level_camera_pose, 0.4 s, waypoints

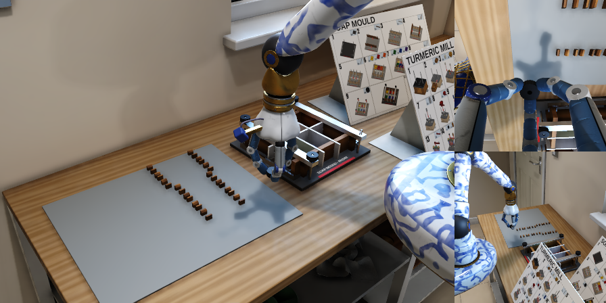R 98 542 773, -1 100 0, -11 0 99, 21, tips 0 -19 146, 15 9 146, -16 9 146. Base. Camera 662, 0 54 84, 100 -1 0
R525635443499600500489500599021t500500500i500500500m500500500 B500500500

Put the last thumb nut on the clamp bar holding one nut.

R544636462501600499436501576006t500511495i485492491m515492492
